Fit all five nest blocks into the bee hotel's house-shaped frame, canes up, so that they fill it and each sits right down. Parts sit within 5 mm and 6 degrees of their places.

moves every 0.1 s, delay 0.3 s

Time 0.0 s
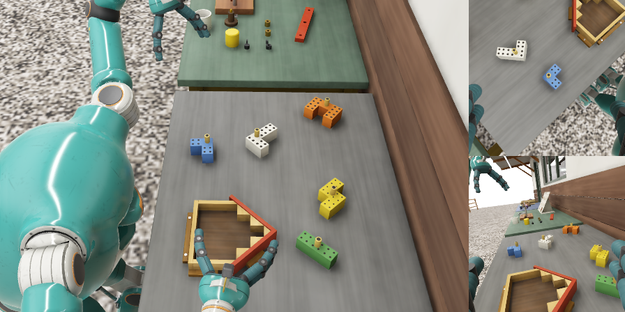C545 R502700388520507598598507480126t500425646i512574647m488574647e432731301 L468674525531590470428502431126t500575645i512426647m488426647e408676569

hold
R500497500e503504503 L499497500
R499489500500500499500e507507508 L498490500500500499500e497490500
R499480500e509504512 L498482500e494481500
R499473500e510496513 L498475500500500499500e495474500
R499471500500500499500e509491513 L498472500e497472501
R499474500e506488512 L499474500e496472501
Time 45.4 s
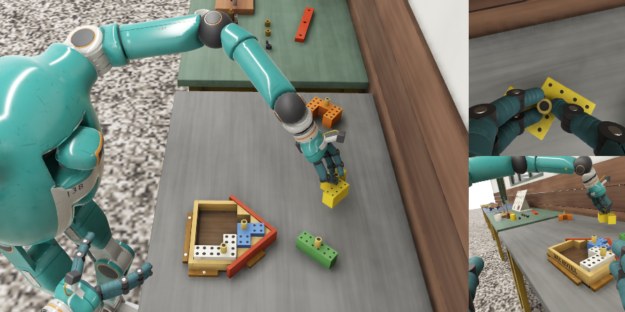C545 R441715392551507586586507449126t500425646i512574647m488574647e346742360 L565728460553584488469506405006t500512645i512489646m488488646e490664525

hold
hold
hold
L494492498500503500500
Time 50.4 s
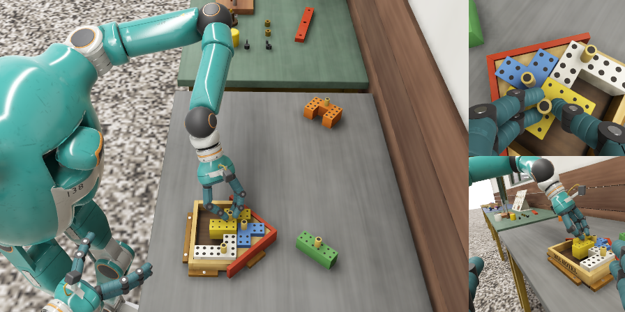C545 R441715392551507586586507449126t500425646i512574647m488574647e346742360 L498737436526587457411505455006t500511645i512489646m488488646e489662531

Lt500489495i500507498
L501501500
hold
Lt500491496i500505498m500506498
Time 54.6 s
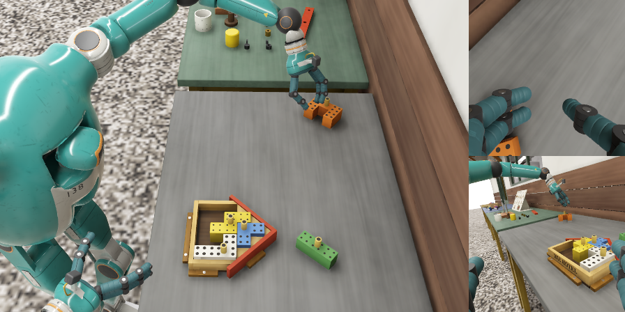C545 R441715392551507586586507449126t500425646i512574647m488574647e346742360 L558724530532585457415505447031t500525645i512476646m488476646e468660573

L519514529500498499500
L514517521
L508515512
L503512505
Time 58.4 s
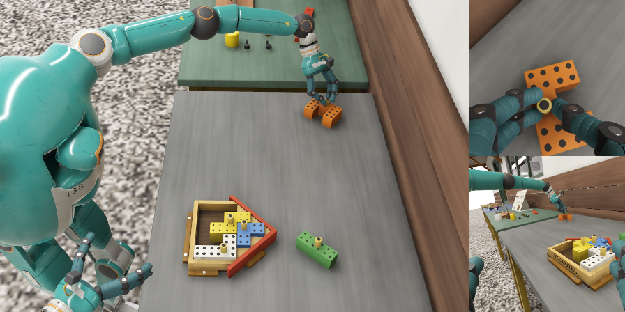C545 R441715392551507586586507449126t500425646i512574647m488574647e346742360 L572741553535585460417508445006t500511645i512488646m488488646e480679560

L499469501
L499470500
L500476500
L500485500
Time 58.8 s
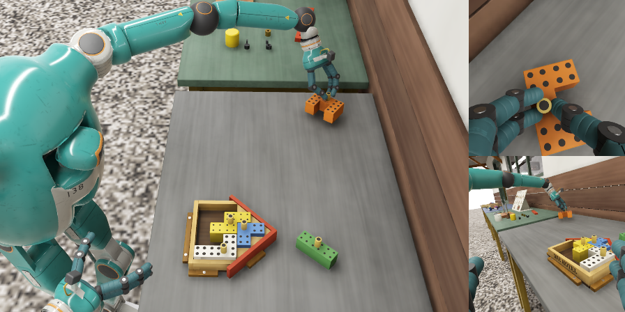C545 R441715392551507586586507449126t500425646i512574647m488574647e346742360 L572734553535584460417508444006t500511645i512488646m488488646e479676561

L500492500
hold
L500499500
hold
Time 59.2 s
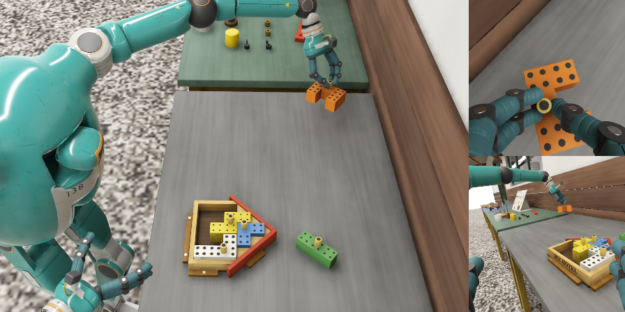C545 R441715392551507586586507449126t500425646i512574647m488574647e346742360 L572724553535585460417508444006t500511645i512488646m488488646e479671562

hold
L496494494500496501500e491486510
L491487488500492501500
L484480482500489500500
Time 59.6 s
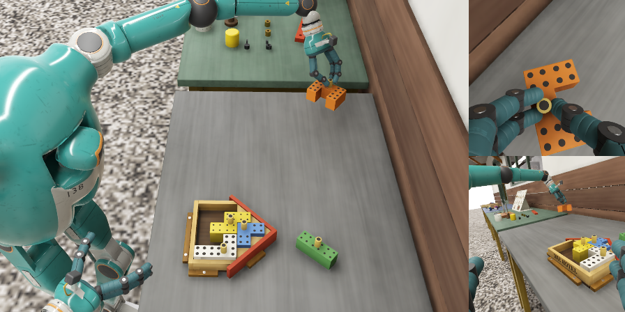C545 R441715392551507586586507449126t500425646i512574647m488574647e346742360 L572723553535584459417508444006t500511645i512488646m488488646e479670562

L480477477501486500500
L476476471500483501500
L474478465500482501500
L472481463500481501500
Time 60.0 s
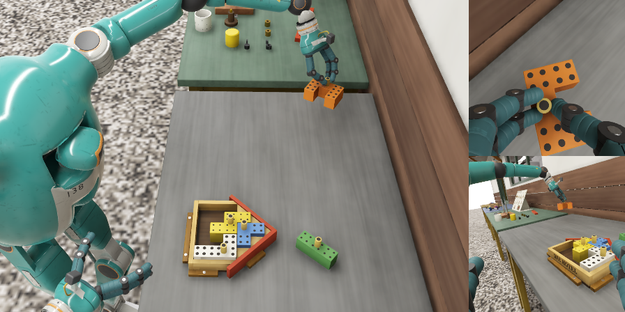C545 R441715392551507586586507449126t500425646i512574647m488574647e346742360 L568718547540585464425507434006t500511645i512488646m488488646e472662569

L471483462500481501500
L470487461500481501500
L470490460500481501500
L470493460499480501500
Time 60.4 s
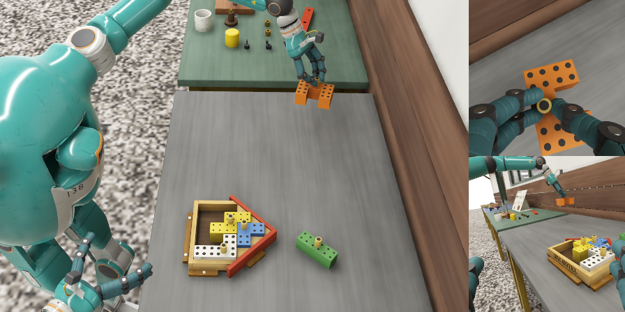C545 R441715392551507586586507449126t500425646i512574647m488574647e346742360 L557709532548585476445507417006t500511645i512488646m488488646e462654576

L471495460499480500500
L470498459500480500500
L470499459500481501500e520492474
L470500459499481501500e523489468
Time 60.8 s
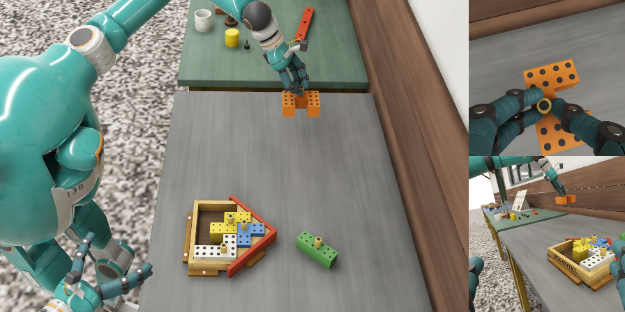C545 R441715392551507586586507449126t500425646i512574647m488574647e346742360 L544705515552585490470507405006t500511645i512488646m488488646e462651576

L470500459499481500500
L470501459500480501500
L471500459500480501500
L470500459499481500500
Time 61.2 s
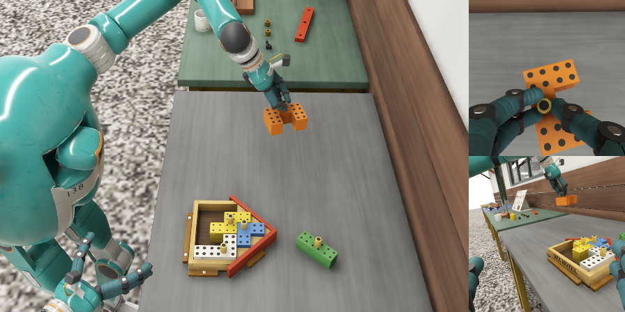C545 R441715392551507586586507449126t500425646i512574647m488574647e346742360 L531704498553585504497506400006t500511645i512488646m488488646e470648565

L470499459499481500500e516490447
L470500460500481501500
L470500459500481501500
L470500459499481500500
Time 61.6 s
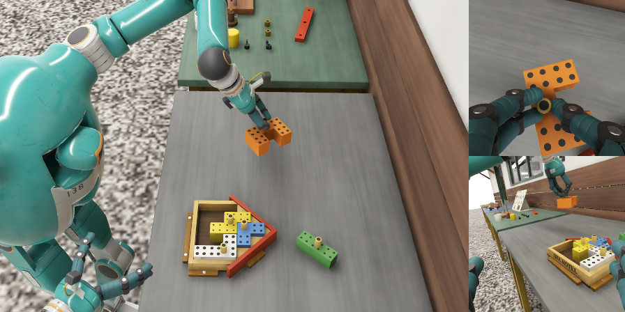C545 R441715392551507586586507449126t500425646i512574647m488574647e346742360 L519704481550585518525506403006t500511645i512488646m488488646e480645546

L470500459499481500500e497489442
L470501460500481500500e489482443
L471502460500481500500e485485443
L471507460499481501500e483491445
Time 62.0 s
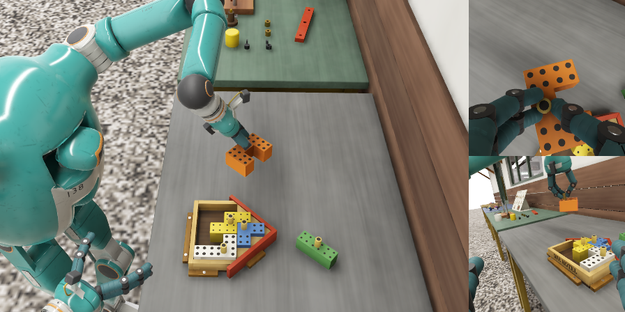C545 R441715392551507586586507449126t500425646i512574647m488574647e346742359 L506704464542585531551506414006t500511645i512488646m488488646e484642522

L472510461499482501500e482497448
L473515463499482500500e484507450
L475522466499481500500
L481529473499482500500
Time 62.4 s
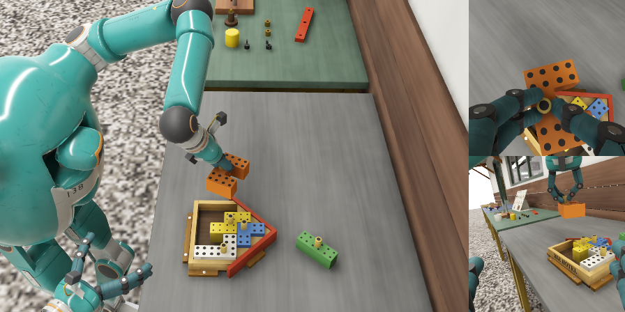C545 R441715392551507586586507449126t500425646i512574647m488574647e346742360 L493706447531586541573506432006t500511645i512488646m488488646e478637497

L487532480500485500500
L492530488500488500500
L496526494499490500500
L499518498499492500500
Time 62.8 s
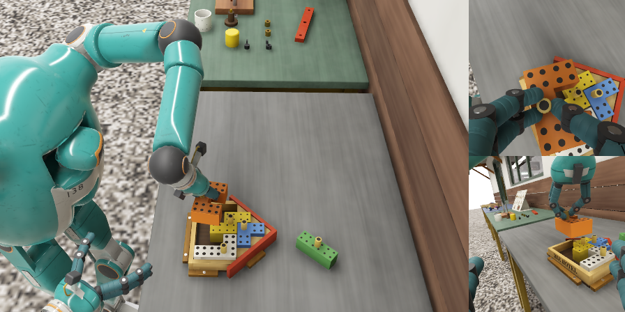C545 R441715392551507586586507449126t500425646i512574647m488574647e346742360 L484716434519586548589505454006t500511645i512488646m488488646e473643478

L500513500500495500500
L501506500
hold
L500500500499500500500
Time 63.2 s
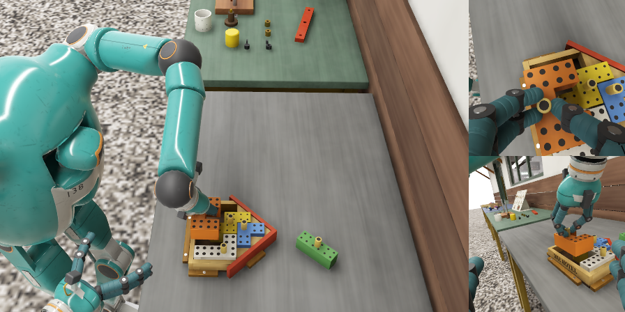C545 R441715392551507586586507449126t500425646i512574647m488574647e346742360 L482726431512586550594506467006t500511645i512488646m488488646e472651472

hold
hold
L502500499501500499500
L504501498501501499500
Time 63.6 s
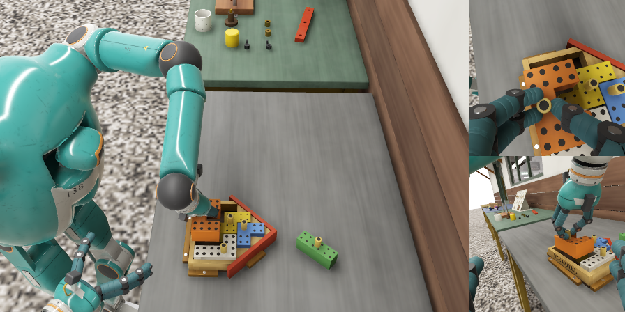C545 R441715392551507586586507449126t500425646i512574647m488574647e346742360 L482727431512586550595505468006t500511645i512488646m488488646e473652472

L504502498501501499500
L502502498
L501503499
L500504500
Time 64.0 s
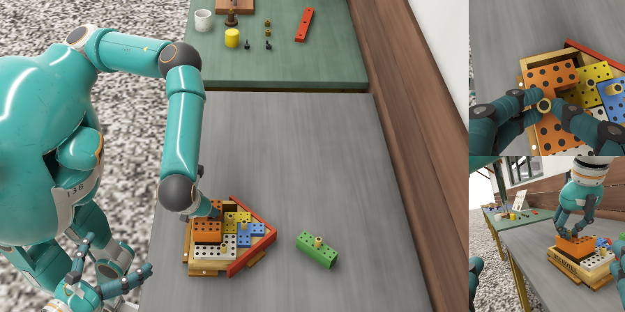C545 R441715392551507586586507449126t500425646i512574647m488574647e346742360 L483728431513585550594505467006t500511645i512488646m488488646e472652471

L500505500
L501505500
L501506500
L500506500
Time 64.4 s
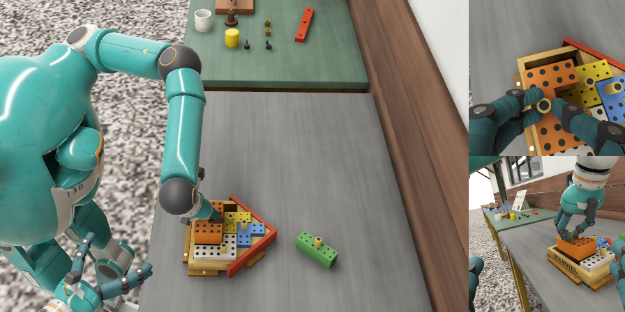C545 R441715392551507586586507449126t500425646i512574647m488574647e346742360 L483729431514585551594504467006t500511645i512488646m488488646e472654471

L500507500
L500508500
hold
hold
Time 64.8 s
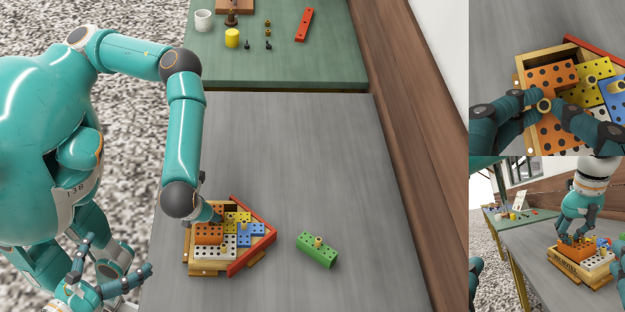C545 R441715392551507586586507449126t500425646i512574647m488574647e346742360 L484732431514585551594504467006t500511645i512488646m488488646e472655470

hold
L500503499
L500507499
L500510500
L500510500
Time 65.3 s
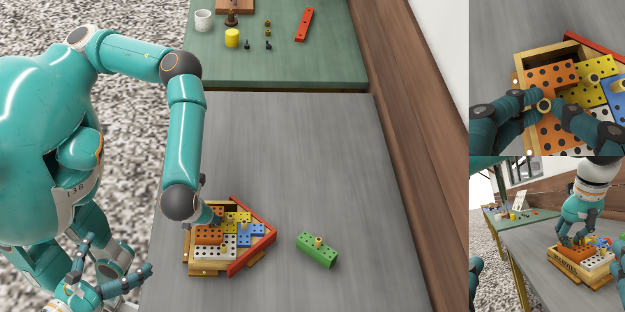C545 R441715392551507586586507449126t500425646i512574647m488574647e346742360 L484734431514585551594504467006t500511645i512488646m488488646e472656470

L500509500
L500507500
L500504500
hold
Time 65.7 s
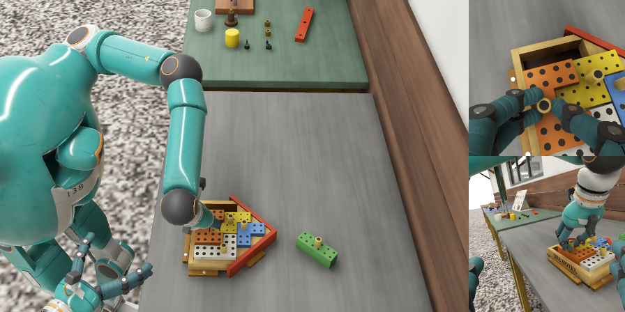C545 R441715392551507586586507449126t500425646i512574647m488574647e346742360 L484738430514585551594504467006t500511645i512488646m488488646e472659469

hold
Lt500494498i500504499m500504499
L500500500t500501500i500500501m500500501
Lt500502500i500498500m500498500
L500499500t500503500i500497500m500497500
Lt500503499i500496499m500496499
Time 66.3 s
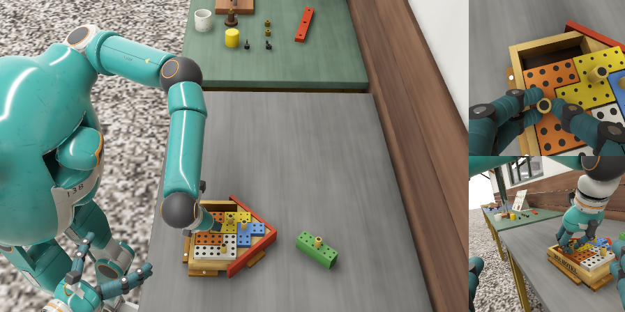C545 R441715392551507586586507449126t500425646i512574647m488574647e346742360 L484739430514585551594504467007t500512645i512488647m488488646e472660469

L500497500t500508500i500491500m500491500
L500492500t500510500i500491500m500490500
L500487500
L500482500t500505500i500496500
L500481501
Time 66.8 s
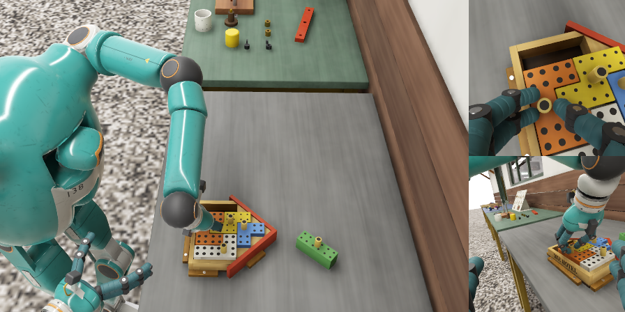C545 R441715392551507586586507449126t500425646i512574647m488574647e346742360 L484739430514585551594504467015t500516645i512484646m488484646e473660469

L500487500
hold
hold
hold
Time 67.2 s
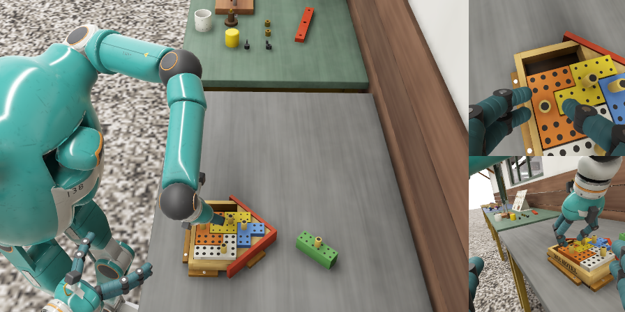C545 R441715392551507586586507449126t500425646i512574647m488574647e346742360 L484732430514585551594504467031t500525645i512477646m488476646e472655470

L503498500500504500500
L507495499500508500500
L512493498500512500500
L516493498500515500500
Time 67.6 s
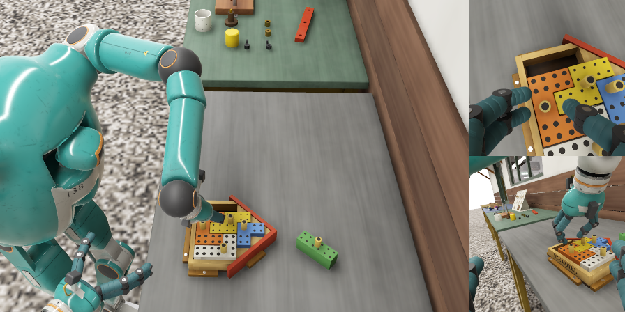C545 R441715392551507586586507449126t500425646i512574647m488574647e346742360 L484731430514585551594504467032t500525645i512476646m488476646e472655470

L519493497501517500500
L520494497501519500500
L521495497500519500500
L521495497500519499500
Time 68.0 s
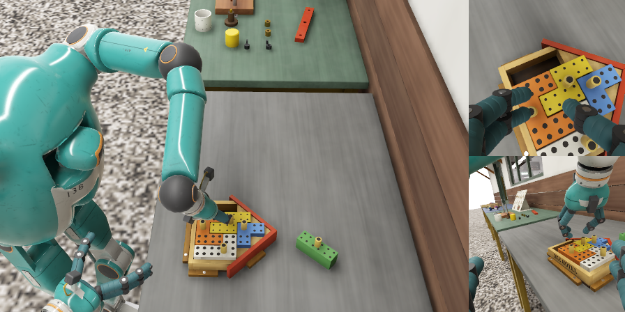C545 R441715392551507586586507449126t500425646i512574647m488574647e346742360 L490728430523585547586505449032t500525645i512476646m488476646e472653471

L522496497500519499500
L522497497500520500500
L522497498500520500500
L522498497500519500500
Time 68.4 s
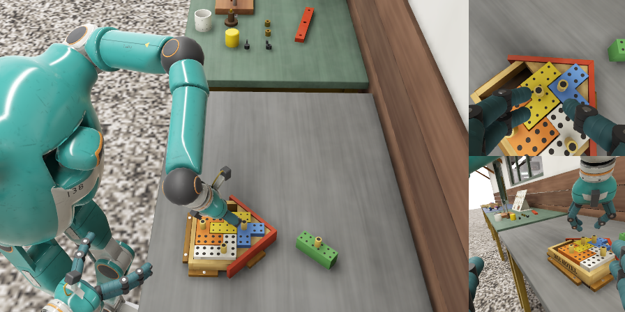C545 R441715392551507586586507449126t500425646i512574647m488574647e346742360 L499726428536585539568505427032t500525645i512476646m488476646e474651474

L522498497500519499500
L523498498500519499500
L523498498500520500500
L523499497500519500500
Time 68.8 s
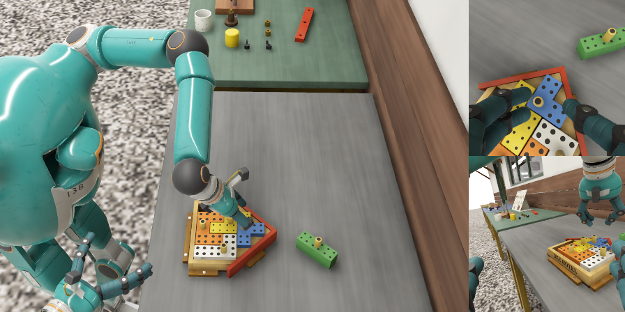C545 R441715392551507586586507449126t500425646i512574647m488574647e346742360 L509725426546585528545505411032t500525645i512476646m488476646e476649479

L522499497500519499500e506498514
L522499497500519499500e506498515
L523499497500520500500e507500517
L523500498500520500500
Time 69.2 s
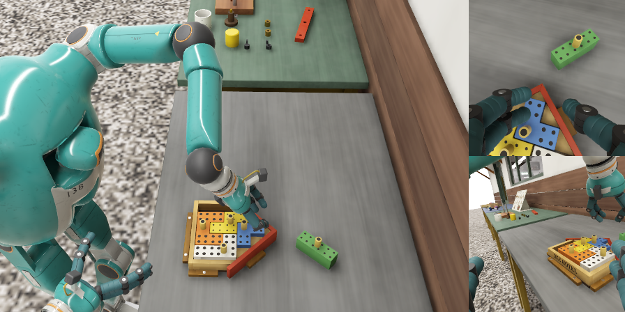C545 R441715392551507586586507449126t500425646i512574647m488574647e346742360 L518724425552584514517505402032t500525645i512476646m488476646e479648485

L523500498500519500500
L523500497500519499500
L524501497499519499500
L523501497499520500500
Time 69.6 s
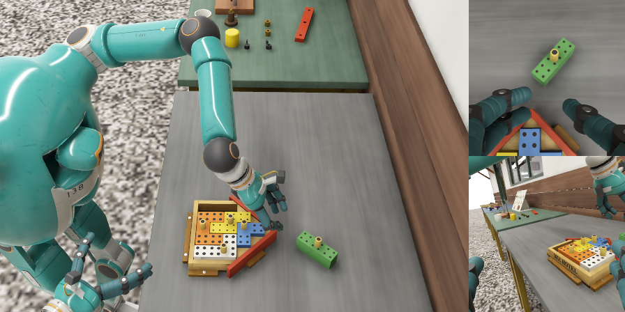C545 R441715392551507586586507449126t500425646i512574647m488574647e346742359 L528724424554584498488506401032t500525645i512476646m488476646e482649492

L523503498500520500500
L523504498500520500500
L522506497500520500500
L522507497500519499500
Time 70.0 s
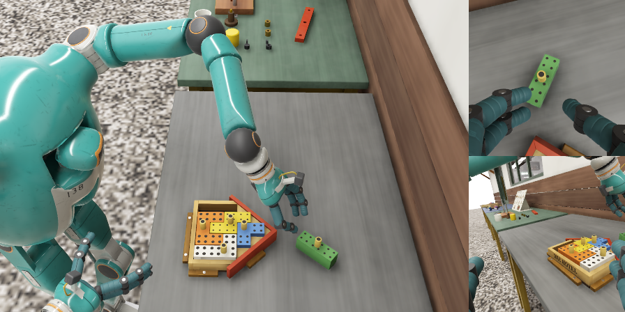C545 R441715392551507586586507449126t500425646i512574647m488574647e346742359 L538724422551584483460505408032t500525645i512476646m488476646e485652499

L519510498499518499500
L515511499499516500500
L510512499500514500500
L505511499500511499500
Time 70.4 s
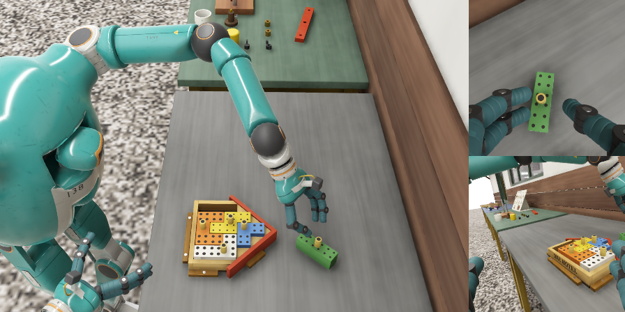C545 R441715392551507586586507449126t500425646i512574647m488574647e346742359 L547727421545584469436506423032t500525645i512476646m488476646e488658502

L502509500500508500500
L501505500500505500500
hold
hold
